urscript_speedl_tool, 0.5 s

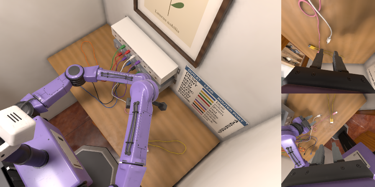R -17 816 276, -17 99 0, -1 0 -100, 27. L 47 1100 378, 14 87 -48, 96 1 29, 33. Base. Camera 1220, 1 91 40, 100 -1 0

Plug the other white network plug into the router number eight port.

speedl(in_tool([0.000, 0.000, 0.000, 0.00, 0.00, 0.00]), a=5) # right
rq_move(182) # right
speedl(in_tool([0.018, 0.006, 0.093, 0.12, -0.01, 0.21]), a=5) # left
rq_move(166) # left
set_base([0.000, 0.000, 0.000])
